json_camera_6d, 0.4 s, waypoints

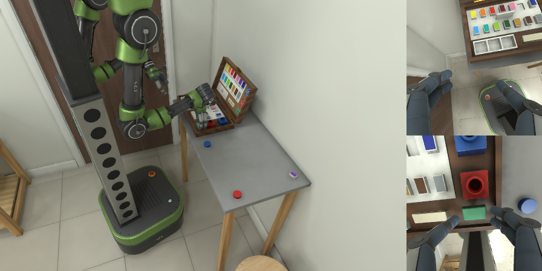R -17 -72 1312, 0 72 69, 33 65 -68, 54, tips 0 -35 145, 12 37 146, -12 36 146. L -221 -279 1444, 45 53 72, 11 76 -64, 78, tips 0 48 145, 12 -47 147, -12 -47 146. Base. Camera 1700, 2 -73 -68
{"right": {"position": [-0.017, -0.072, 1.312], "rotation": [0.943, -0.227, 0.243, 0.332, 0.654, -0.679], "gripper": 0.054, "thumb": [0.000, -0.035, 0.145], "index": [0.012, 0.037, 0.146], "middle": [-0.012, 0.036, 0.146]}, "left": {"position": [-0.221, -0.279, 1.444], "rotation": [0.884, -0.369, -0.286, 0.114, 0.764, -0.635], "gripper": 0.078, "thumb": [0.000, 0.048, 0.145], "index": [0.012, -0.047, 0.147], "middle": [-0.012, -0.047, 0.146]}, "base": [0.000, 0.000, 0.000]}

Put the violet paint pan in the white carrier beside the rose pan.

{"right": {"position": [0.002, -0.078, 1.286], "rotation": [0.766, -0.606, 0.215, 0.606, 0.568, -0.556], "gripper": 0.045, "thumb": [0.000, -0.031, 0.145], "index": [0.012, 0.031, 0.146], "middle": [-0.012, 0.031, 0.146]}, "left": {"position": [-0.221, -0.279, 1.444], "rotation": [0.884, -0.369, -0.286, 0.113, 0.764, -0.635], "gripper": 0.079, "thumb": [0.000, 0.048, 0.145], "index": [0.012, -0.047, 0.147], "middle": [-0.012, -0.047, 0.146]}, "base": [0.000, 0.000, 0.000]}
